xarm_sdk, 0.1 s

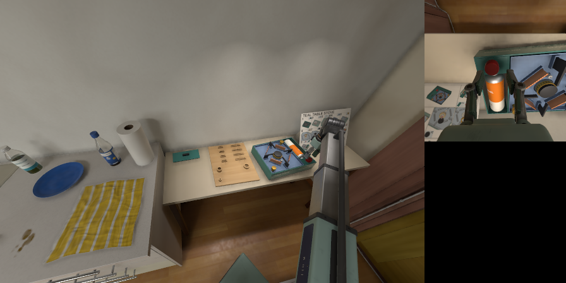R 829 237 127, 0 -1 -100, -87 49 0, 46. Base. Camera 10 230 789, 48 53 -70, 74 -67 0
arm.set_servo_cartesian([828.7, 237.4, 126.9, -180.0, -0.4, -119.1])
arm.set_gripper_position(403)
base.move(0.0, 0.0, 0.0)

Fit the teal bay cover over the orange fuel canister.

arm.set_servo_cartesian([796.5, 274.9, 153.9, -180.0, -0.4, -112.6])
arm.set_gripper_position(244)
base.move(-0.2, 0.1, 0.0)
